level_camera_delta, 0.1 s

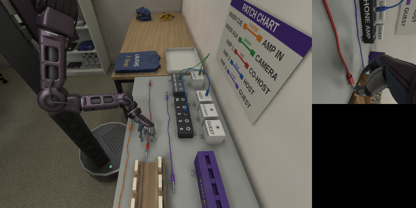R -66 585 337, -3 71 -71, 100 0 -5, 21, tips 13 16 105, 12 63 106, 5 36 62, -8 34 55, -18 33 50. Base. Camera 630, -3 72 69, 100 4 0

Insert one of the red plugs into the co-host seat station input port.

R500525493500501500493t500505500i500494500m500500500r500500500l500500500 B500500500
